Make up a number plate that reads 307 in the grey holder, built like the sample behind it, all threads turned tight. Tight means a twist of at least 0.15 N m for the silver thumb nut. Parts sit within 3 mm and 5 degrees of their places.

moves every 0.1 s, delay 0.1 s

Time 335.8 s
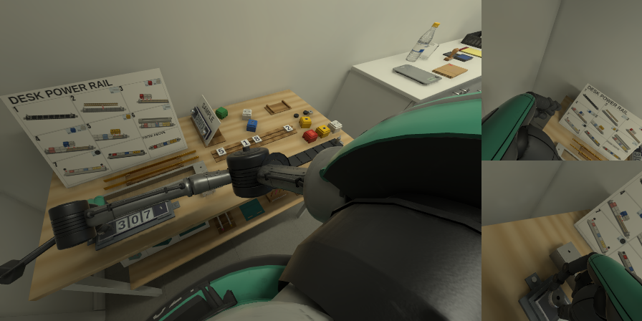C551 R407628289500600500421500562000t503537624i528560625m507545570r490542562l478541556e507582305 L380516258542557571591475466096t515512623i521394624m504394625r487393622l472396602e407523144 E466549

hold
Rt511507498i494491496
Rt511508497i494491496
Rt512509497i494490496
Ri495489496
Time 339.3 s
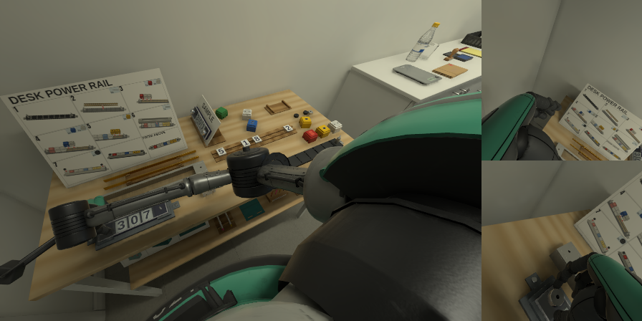C551 R407628289500600500421500562011t503529625i527565625m507545570r490542562l478541556e507582305 L380516258542557571591475466096t515512623i521394624m504394625r487393622l472396602e407523143 E466549

Rt504511499i498490498
Rt509513498i493487497
Rt511508499i494490497
hold
Rt511507499i495491497
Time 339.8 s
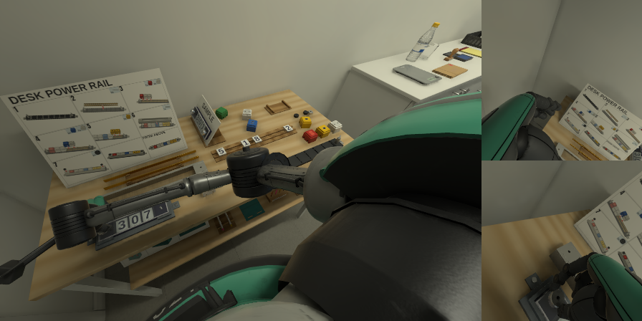C551 R407628289500600500421500562001t504536625i528560625m507545570r490542562l478541556e507582305 L380516258542557571591475466096t515512623i521394624m504394625r487393622l472396602e407523144 E466549

Ri494491496
Rt511508497i493491496
Rt512509497i494490496
Rt512510496i495489496
Ri496489496
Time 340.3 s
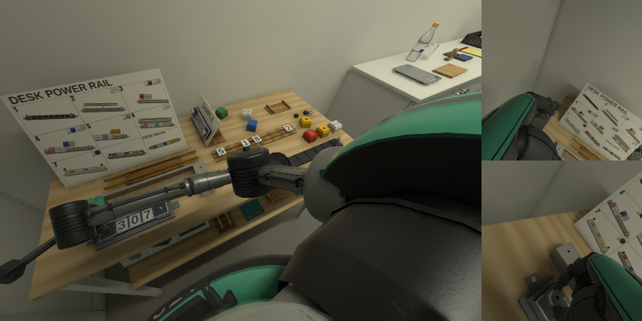C551 R407628289500600500421500562007t509532625i521563625m507545570r490542562l478541556e507582305 L380516258542557571591475466096t515512623i521394624m504394625r487393622l472396602e407523143 E466549

Rt509513496
Rt503500500i497501500
Rt501497500i498504500
Rt501495500i499505500
Rt498496500i502504500
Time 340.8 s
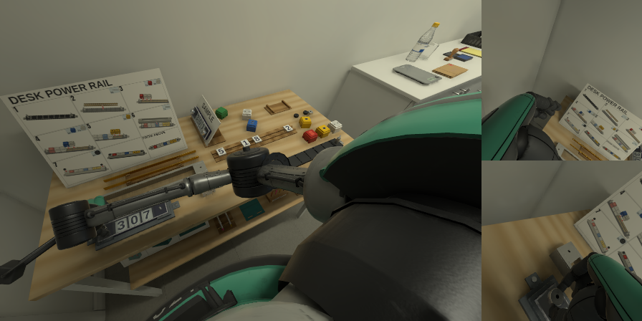C551 R407628289500600500421500562013t515528625i515567625m507545570r490542562l478541556e507582305 L380515258542557571591475466096t515512623i521394624m504394625r487393622l472396602e407523143 E466549

Rt493499500i508501500
Rt487504500i512497500
Rt486507500i513493500
Rt492508500i508492500
Rt501510499i501491499
